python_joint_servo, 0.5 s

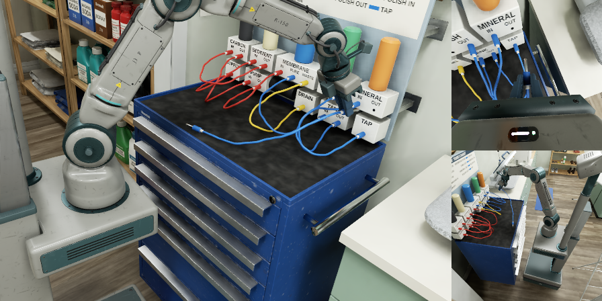R joints 24 25 -4 84 15 43 -25, 650 -255 157, 49 -8 -87, -17 -99 0, 14. Torso joints 508. Base. Camera -207 -839 588, 54 67 -51, 81 -58 8
arm.servo_j([0.414, 0.429, -0.064, 1.471, 0.258, 0.759, -0.440])
arm.gripper.move(0.014)
torso.move(0.508)
base.move(0.000, 0.000, 0.000)

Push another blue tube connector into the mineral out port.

arm.servo_j([0.502, 0.629, 0.059, 1.205, 0.318, 0.887, -0.721])
arm.gripper.move(0.000)
